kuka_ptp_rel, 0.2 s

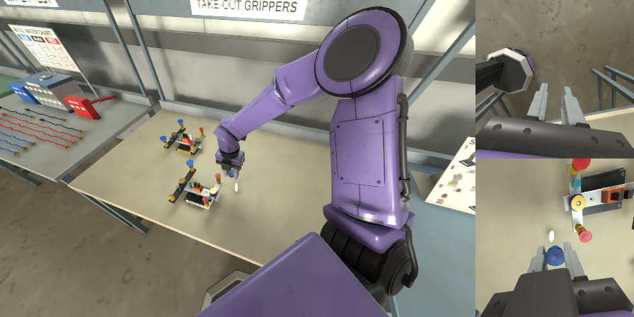R joints 148 13 14 114 139 48 66, 458 -205 151, -1 -1 -100, 76 65 -1, 32. L joints 134 104 62 126 -38 -137 2, 350 430 221, 0 0 -100, 96 27 0, 26. Torso joints 735. Base. Head -30 48. Camera 118 -39 669, 58 -33 -75, -50 -87 0

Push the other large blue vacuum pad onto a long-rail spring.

R: PTP_REL {A1 -3.36, A2 -3.77, A3 5.77, A4 -5.05, A5 -0.40, A6 2.96, A7 4.04}
R: GRIP(21.9)
L: PTP_REL {A1 0.03, A2 0.13, A3 -0.17, A4 0.00, A5 -0.27, A6 0.16, A7 -0.23}
SET_torso({t1 0.9})
